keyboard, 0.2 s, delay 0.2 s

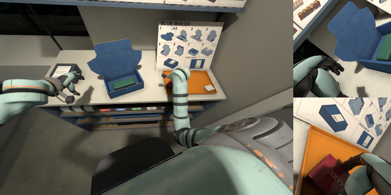R 222 510 404, 0 100 0, 61 0 79, 65, tips 13 3 105, 18 80 106, 4 80 105. L -290 384 280, 0 97 25, -2 25 -97, 66, tips 13 0 104, 18 -78 105, 4 -79 105. Base. Camera 531, 5 86 51, 100 -6 0

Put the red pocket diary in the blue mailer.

R> a1 r28 x15
